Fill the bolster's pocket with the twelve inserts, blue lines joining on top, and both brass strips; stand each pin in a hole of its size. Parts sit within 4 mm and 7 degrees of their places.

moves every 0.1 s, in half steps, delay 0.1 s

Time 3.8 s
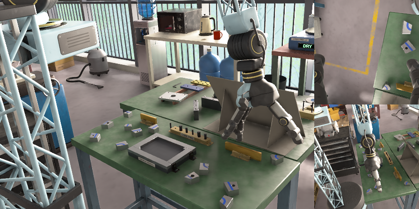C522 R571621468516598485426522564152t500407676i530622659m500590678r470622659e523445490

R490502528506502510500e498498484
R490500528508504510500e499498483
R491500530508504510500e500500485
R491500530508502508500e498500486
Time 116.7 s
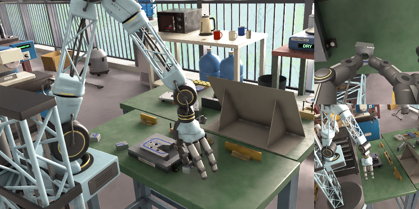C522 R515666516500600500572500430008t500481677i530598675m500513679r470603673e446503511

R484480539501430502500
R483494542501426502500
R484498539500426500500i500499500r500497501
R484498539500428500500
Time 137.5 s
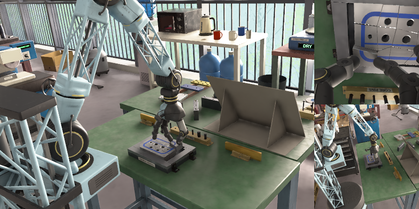C522 R504672565501600501428500569025t500475676i530594677m500523678r470600675e457508518

R499510498
R499506498
hold
hold
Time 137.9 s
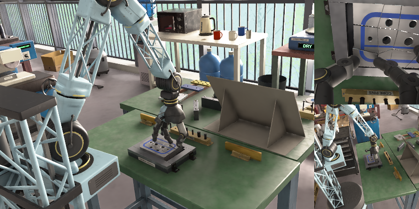C522 R504674565501600501428500569025t500475676i530594677m500523678r470600675e458508519

hold
R500500500t500522491i500503498m500467485r500503498
Rt500512495i500515492m500480492r500512493
R500498500t500502499i500524486m500496498r500519487
Rt500498500i500522486m500502500r500516489
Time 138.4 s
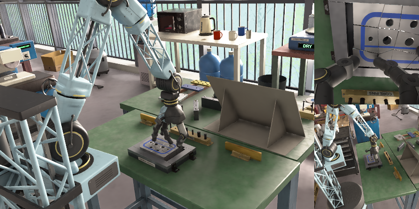C522 R504674565501600501428500569025t500475676i530602673m500523678r470606671e458509519

Ri500516489r500510492
Ri500510492r500510492
hold
R500498500
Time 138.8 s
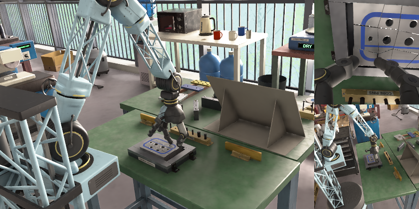C522 R504674565501600501428500569027t500474676i530624658m500525678r470623658e458508519

R500490500
R502478499498502501500i500501499
R516466498499510503500m500499500
R535458496501524502500
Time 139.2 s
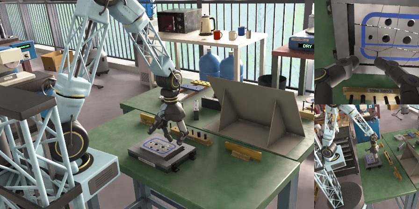C522 R505669564501600500430500572028t500474676i530623658m500525678r470624657e456507517

R560466493501540502500
R582484490501554502500i500502498
R599498489503566501500
R609502487503574501500
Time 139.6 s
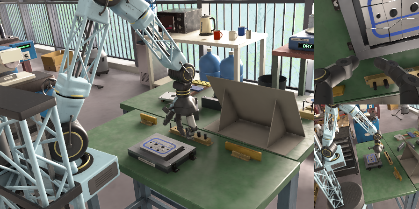C522 R522665563499600502463498593027t500474676i530623659m500524678r470624657e461509517

R613500485502576499500
R614500487502576499500
R613502485502576499500
R611506486501576497500
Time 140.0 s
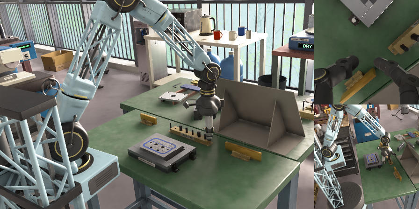C522 R547665560499600503521497598027t500473676i530623659m500524678r470624657e472516523

R604512489501570497500
R589516491501560497500
R568514491501544497500
R543510493501528497500
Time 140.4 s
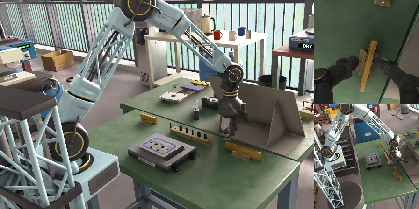C522 R567668558501600503562497578027t500473676i530623659m500524678r470624657e482525528

R521506498501516497500
hold
hold
hold
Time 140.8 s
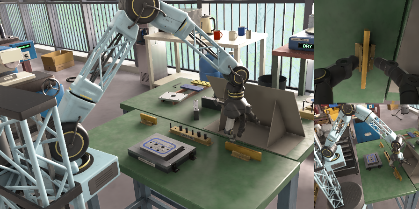C522 R570669558502600504568496573027t500473676i530623659m500524678r470624657e484526529

R500500500
hold
R504504494
R511510489
R520526481500502500500
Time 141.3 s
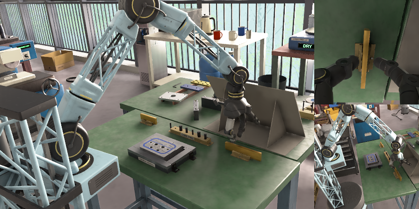C522 R570669557503600504568496573027t500473676i530623659m500524678r470624657e485527529

R524538475499504498500
R519540479
R511534489500502500500t500502500i500502498m500498500
R503522497t500505500m500495500
